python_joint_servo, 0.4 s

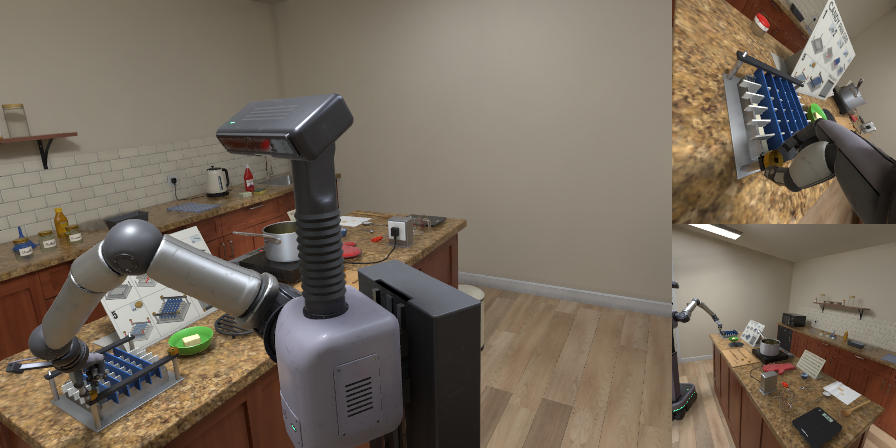R joints 132 4 -31 93 -25 -45 108, 434 -439 94, 0 0 -100, -42 -91 0, 9, tips 12 24 105, 13 53 105, 6 38 53, -8 37 47. Torso joints 825. Base. Camera 288 589 657, -40 -88 -26, -90 43 -8
arm.servo_j([2.307, 0.073, -0.537, 1.623, -0.428, -0.792, 1.891])
arm.gripper.move(0.009)
arm.move_thumb(0.012, 0.024, 0.105)
arm.move_index(0.013, 0.053, 0.105)
arm.move_middle(0.006, 0.038, 0.053)
arm.move_ring(-0.008, 0.037, 0.047)
torso.move(0.825)
base.move(0.000, 0.000, 0.000)

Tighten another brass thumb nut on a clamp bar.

arm.servo_j([2.235, 0.109, -0.533, 1.461, -0.320, -1.023, 2.018])
arm.gripper.move(0.000)
arm.move_thumb(0.016, 0.043, 0.098)
arm.move_index(0.016, 0.036, 0.099)
